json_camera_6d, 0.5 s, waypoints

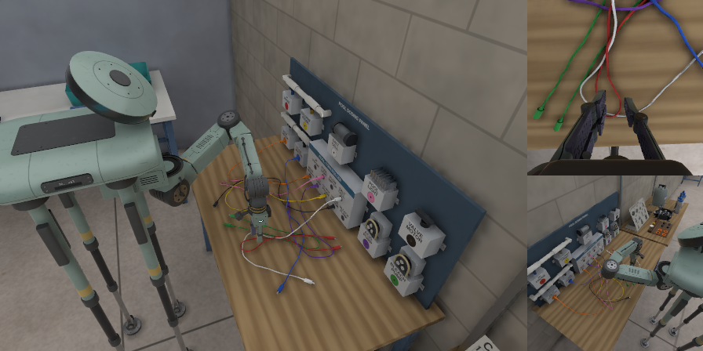R -21 228 1294, 0 77 64, 29 61 -73, 30. Base. Camera 1072, 0 -77 -63
{"arm": {"position": [-0.021, 0.228, 1.294], "rotation": [0.957, -0.185, 0.224, 0.290, 0.613, -0.734], "gripper": 0.030}, "base": [0.000, 0.000, 0.000]}

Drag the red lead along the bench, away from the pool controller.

{"arm": {"position": [-0.021, 0.243, 1.290], "rotation": [0.953, -0.196, 0.230, 0.302, 0.605, -0.737], "gripper": 0.030}, "base": [0.000, 0.000, 0.000]}
